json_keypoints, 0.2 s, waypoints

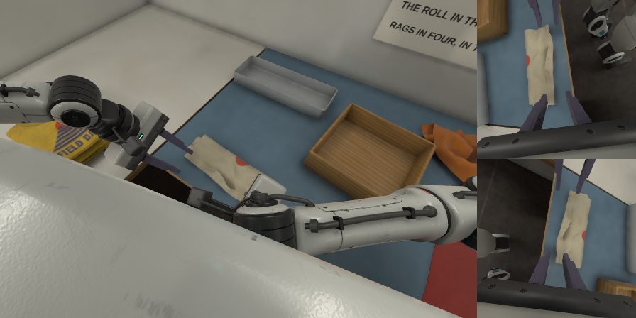R 295 76 46, 40 22 -89, 91 -20 36, 32. L 345 271 44, 30 -29 -91, -91 20 -36, 47. Base. Head 22 58. Camera 134 26 509, 49 20 -85, 37 -93 0
{"right": {"points": [246.6, 49.7, 152.7, 271.1, 80.7, 36.5, 318.1, 70.5, 55.1]}, "left": {"points": [309.5, 306.0, 153.3, 314.7, 277.9, 31.9, 376.0, 264.5, 56.4]}, "base": [0.0, 0.0, 0.000], "head": [0.384, 1.013]}

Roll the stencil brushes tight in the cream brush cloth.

{"right": {"points": [259.3, 17.3, 170.9, 274.4, 61.3, 56.7, 326.8, 49.5, 72.9]}, "left": {"points": [327.3, 302.7, 171.1, 314.7, 271.5, 49.0, 390.4, 254.9, 72.2]}}
